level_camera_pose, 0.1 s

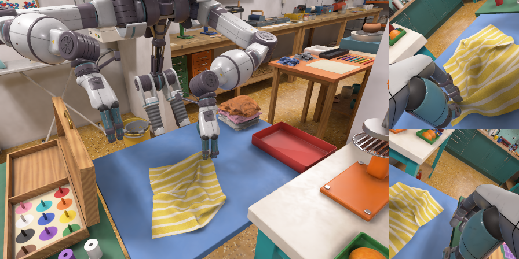R -256 358 609, 1 100 1, 47 0 -89, 42, tips 21 27 153, 30 89 155, 6 90 154. L 23 526 706, 0 100 0, -21 0 98, 0, tips 23 -52 151, 33 -69 154, 6 -65 152. Base. Camera 585, -2 51 86, 100 5 0
R436589402501600501547500411042t500500500i500500500m500500500 L506632427500600500479500598000t500500500i500500500m500500500 B500500500

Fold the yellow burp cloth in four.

R441596405501600500543500410044t500499500i500501500m500501500 L506631427500600501485499599000t503471486i496521491m500506498
